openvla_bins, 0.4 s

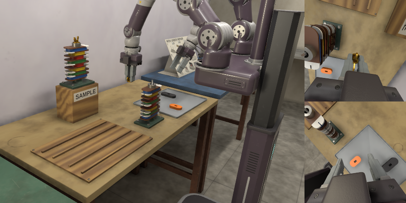R 127 -176 1460, -51 86 10, -40 -34 85, 65. L -107 -112 1324, -8 93 36, -86 -24 44, 17. Base. Camera 1347, 7 -93 -35

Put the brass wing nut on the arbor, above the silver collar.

128 128 128 128 128 128 176 183 111 91 127 133 131 0 128 128 128
